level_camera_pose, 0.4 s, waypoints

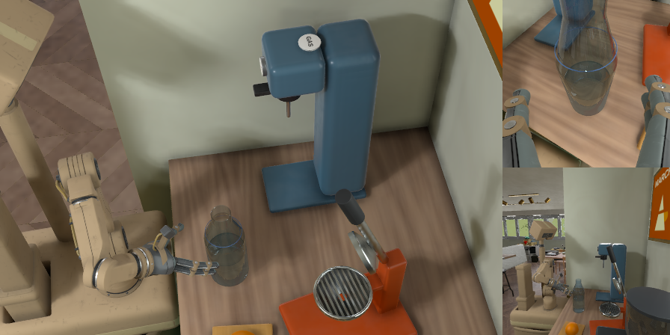R -189 1362 792, 70 50 51, 59 -1 -81, 106, tips 0 -63 122, 10 62 123, -10 62 123. Camera 1540, -4 81 59, 100 5 0
R453840448570550551559499419106t500500500i500500500m500500500

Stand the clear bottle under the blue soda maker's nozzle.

R454841448t500505500i500495500m500495500
